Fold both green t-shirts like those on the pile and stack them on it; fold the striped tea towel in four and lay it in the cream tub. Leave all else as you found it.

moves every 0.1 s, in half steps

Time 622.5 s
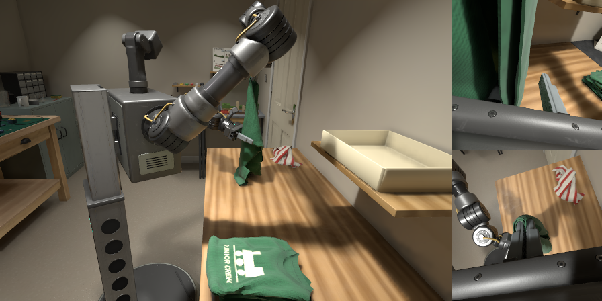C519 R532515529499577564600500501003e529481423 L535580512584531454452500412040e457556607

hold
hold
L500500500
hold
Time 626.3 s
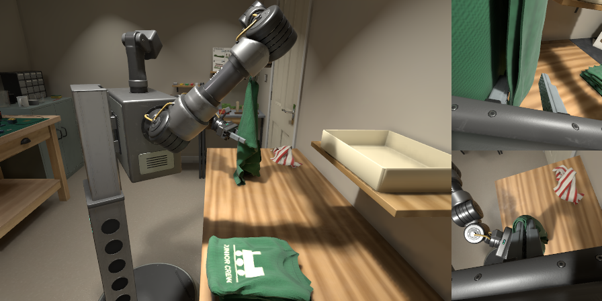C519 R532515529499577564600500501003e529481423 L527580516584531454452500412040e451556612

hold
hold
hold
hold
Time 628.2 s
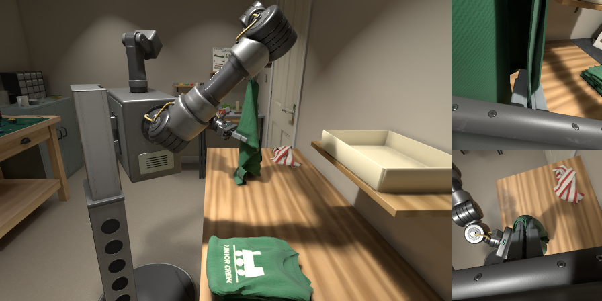C519 R532515529499577564600500501003e529481423 L527580516583531454452500412003e451556612

R497498484496500500500 L466482530504504506500
R493498476496500500500 L456474542506506508500
R489498475494500500500 L454474539507506510500
R491498475494500502500 L456470538507504510500
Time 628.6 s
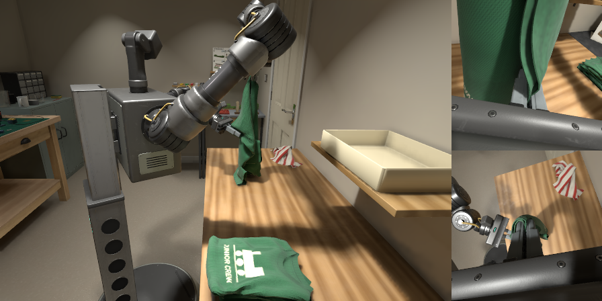C519 R531515525500578562600499501003e528480421 L519576524580537453449501414003e445546618

R493500476494500502500 L456470536507504510500
R493500476494500502500 L458470536505504510500
R491500475494500500500 L458468536505506510500e445430519
R489500475494500500500 L458466536505506510500e443436517
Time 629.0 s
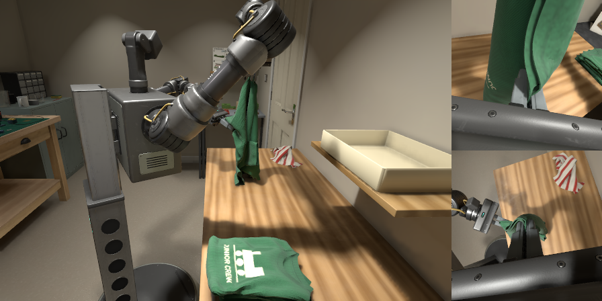C519 R530515520499581559600500501003e527479419 L511570530576544452447500415003e436533622

R487500475494500500500 L456466534507506510500
R489500473494502500500 L458464532507504512500
R489500473494502500500 L460464532507502512500
R487502473492506500500 L460462532509500515500
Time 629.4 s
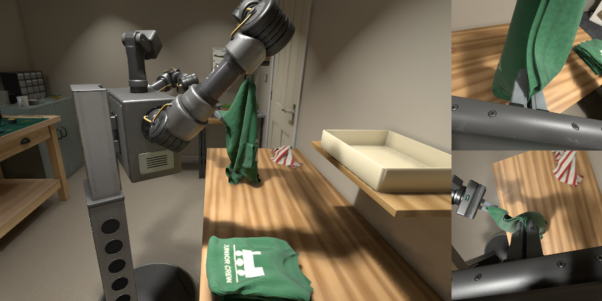C519 R528515516500583556600500500003e525478416 L503563536572551453445500417003e425522624

R485502473492506502500 L458460532511498517500
R484504471492508502500 L456456534511496519500
R484506469492508502500 L456454534511496521500
R484508469492510500500 L458454532513496521500
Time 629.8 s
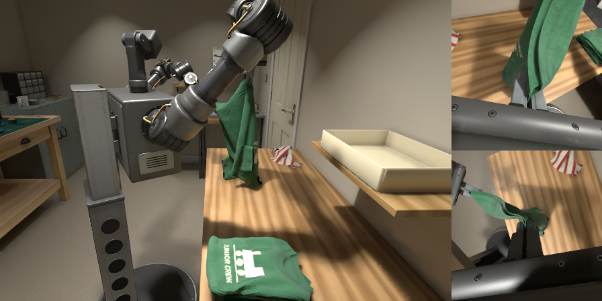C519 R525516510502586551600500495003e523477414 L495555543566563458447499415003e415510623

R482508471492510500500 L460454530513496519500e453436479
R481506473492510500500 L462456528513496519500
R483506475492508502500 L464456526511496519500
R485504477492502500500 L471460520513498517500
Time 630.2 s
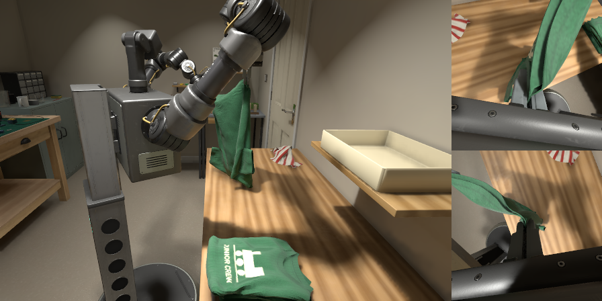C519 R522517506505588547599500489003e521475412 L489548547560572464449500414003e407500619

R487504479492496498500 L475464519515502515500
R489502481492486492500e482488491 L477466515519508513500
R489504481491478489500 L479468513522514509500
R487502481491474487500 L479468513522518507500
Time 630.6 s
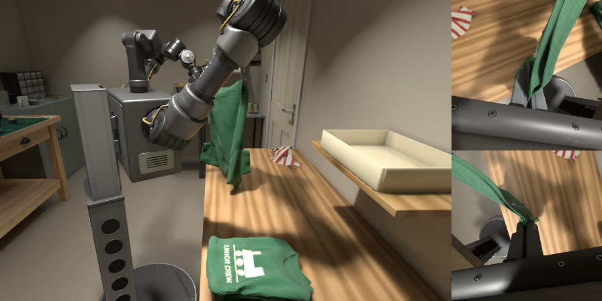C519 R520518502506590543600495496003e518473410 L484541551552580471445505416003e404493615

R487502483491474487500 L479470513522518507500
R489502483493474488500 L479470515522516507500
R491502485493472488500 L481472513522516507500
R491502483493472486500 L481470511522518507500
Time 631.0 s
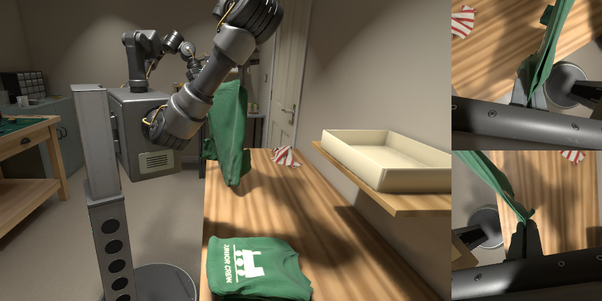C519 R517518499506592539598486516003e516472409 L480535553544587478435514426003e402487611

R491502485491472485500 L483472509522518507500
R491502485491472485500 L483474511524518507500
R491500487491472487500 L485476509524516507500
R493500490493474488500 L487478509522516507500
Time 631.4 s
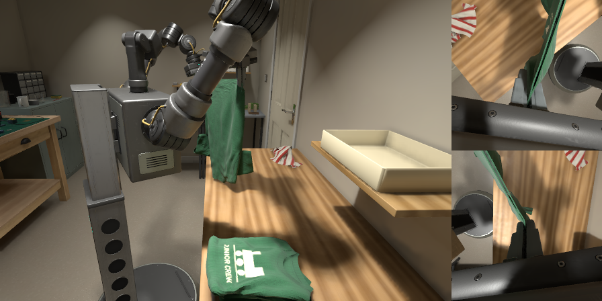C519 R516519496508593535592479535003e514470409 L477530555538591486426521436003e402481606

R495502490493474488500 L492478508522516507500
R494502492491474487500 L494480508522518507500e500464458
R494500492491474487500 L494482504522516507500
R496498496494482492500 L496488504514510505500
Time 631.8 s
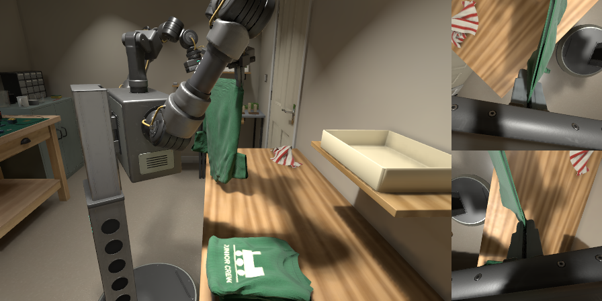C519 R515519495510594531583475550003e511469410 L476527557533594495419526447003e402474598

hold
hold
hold
L500500500
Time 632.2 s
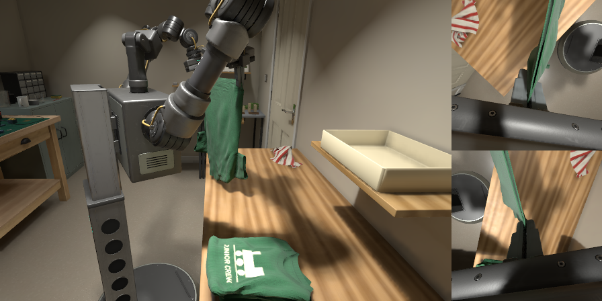C519 R515519495510594531581474552003e511468410 L476526557532595496418526448003e403473597

hold
R500500496
R500500496 L498498498
hold
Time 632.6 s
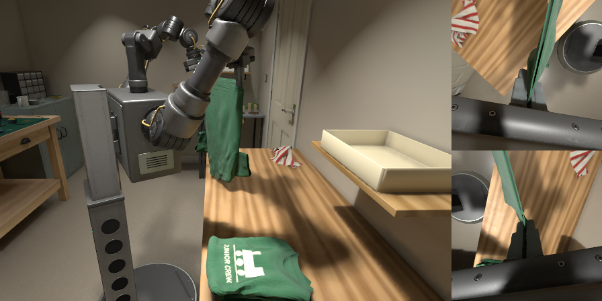C519 R515519494510594531582474552003e511468410 L475526557532594496418526448003e402473597

hold
hold
hold
hold
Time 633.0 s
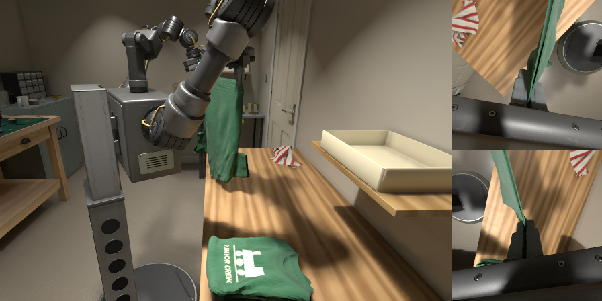C519 R515519494510594531582474552003e511468410 L475526557532594496418526448003e402473597

hold
hold
hold
hold
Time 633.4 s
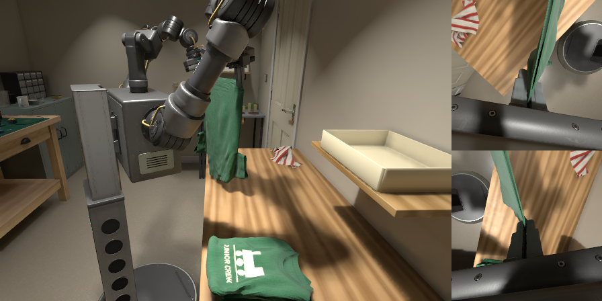C519 R515519494510594531582474552003e511468410 L475526557532594496418526448003e402473597

hold
hold
hold
hold
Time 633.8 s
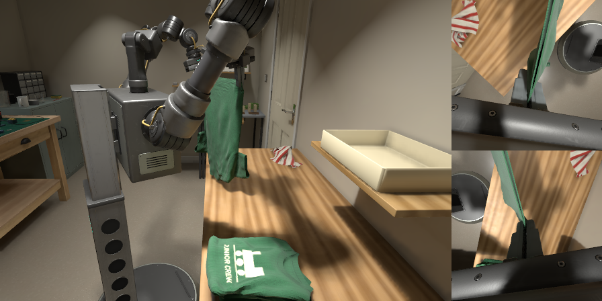C519 R515519494510594531582474552003e511468410 L475526557532594496418526448003e402473597

hold
hold
hold
hold
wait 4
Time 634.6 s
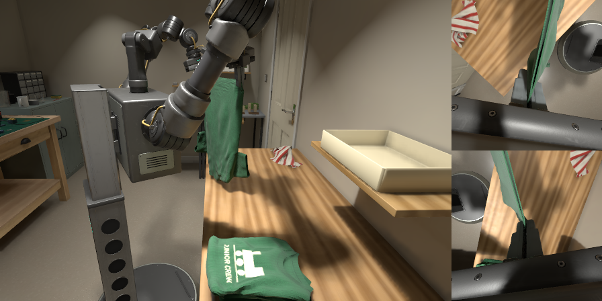C519 R515519494510594531582474552003e511468410 L475526557532594496418526448003e402473597

hold
hold
hold
hold
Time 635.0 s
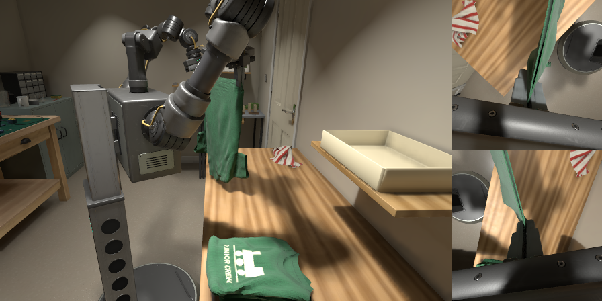C519 R515519494510594531582474552003e511468410 L475526557532594496418526448003e402473597

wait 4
B500500498
B498500489
B495500471
R500498496 L500500496502502500500 B491500452
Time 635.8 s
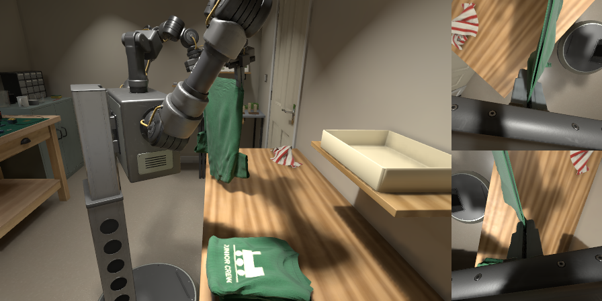C519 R515519491511595531583474549003e508468406 L477526555532594494417526451003e406473597

R498498492 L500498492 B489501439
B488501434
R498500494 L500498496 B489501436
B490501445
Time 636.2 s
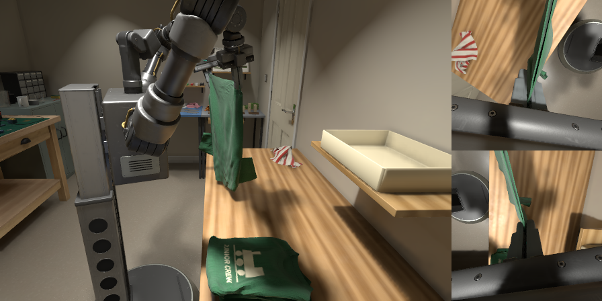C519 R512519472516594529590474535003e491469388 L486526540531595490410526465003e424473593

L500500506498500500500 B493500459
R500500506 B496500479
L500500504 B493500494
R502500506 B481500500
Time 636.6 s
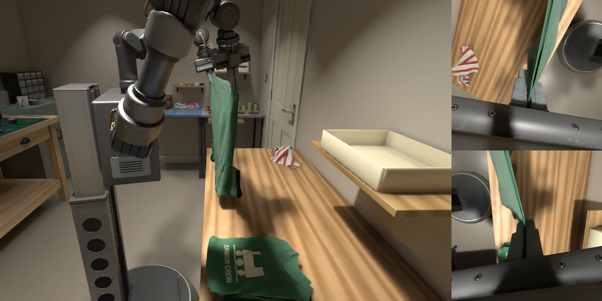C519 R509519460519594527593474526003e481469381 L490526531530595487407526474003e431473591

L496500504 B465500501
R488494497 B451500500
B444500500
B445500499
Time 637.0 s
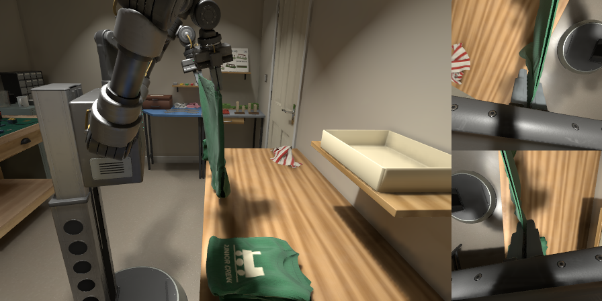C519 R492519456519595527593474526003e464468376 L472526527530595487407526474003e414473586

B453500499
B467500499
B484500500
hold
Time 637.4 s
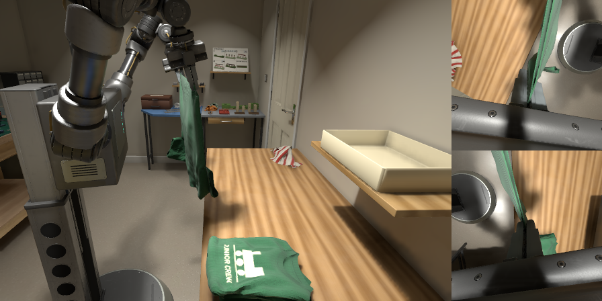C519 R477518452519594527593474526003e450468372 L457526523530594487407526475003e400473582

hold
hold
hold
hold
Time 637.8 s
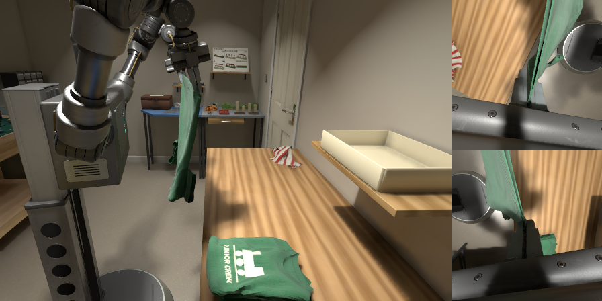C519 R479519452518595527593474526003e451468372 L459527523530595487407526474003e400473583

hold
hold
hold
hold
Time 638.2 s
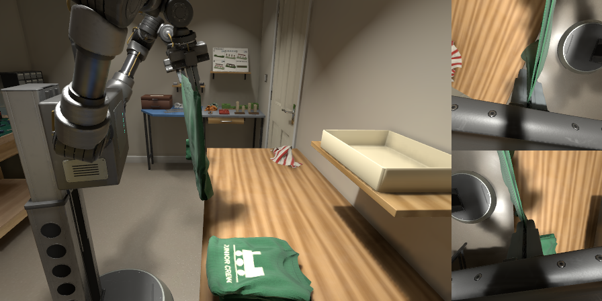C519 R478519452519594527593474526003e450468372 L458526523530594487407526474003e400473583

hold
hold
hold
hold
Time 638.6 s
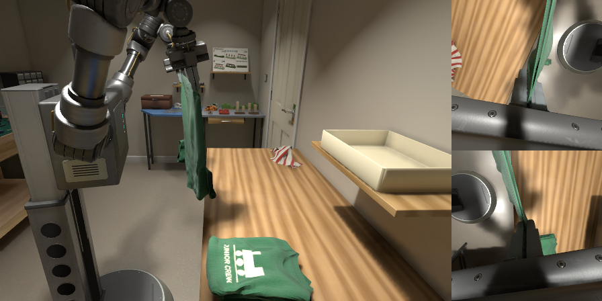C519 R478519452519594527593474526003e450468372 L458526523530594487407526474003e400473583

hold
hold
hold
hold
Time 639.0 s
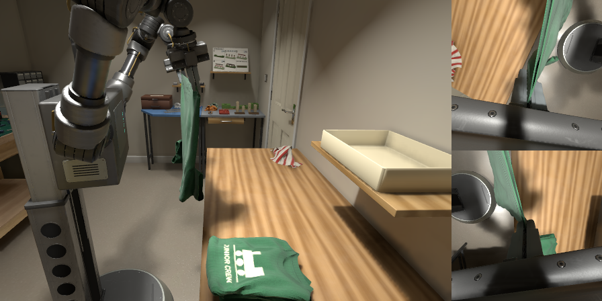C519 R478519452519594527593474526003e450468372 L458526523530595487407526474003e400473583

hold
hold
hold
hold
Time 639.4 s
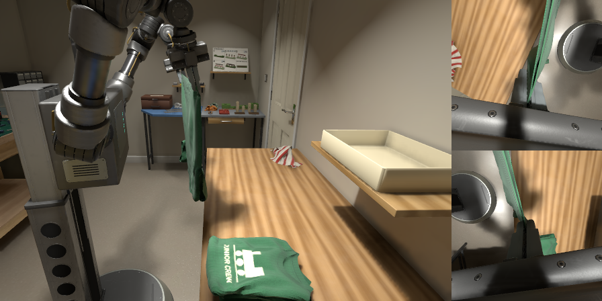C519 R478519452519594527593474526003e450468372 L458526523530595487407526474003e400473583

hold
hold
hold
hold
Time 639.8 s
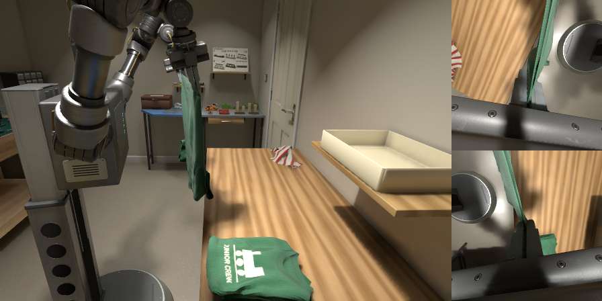C519 R478519452519594527593474526003e450468372 L458526523530595487407526474003e400473583

hold
hold
hold
hold
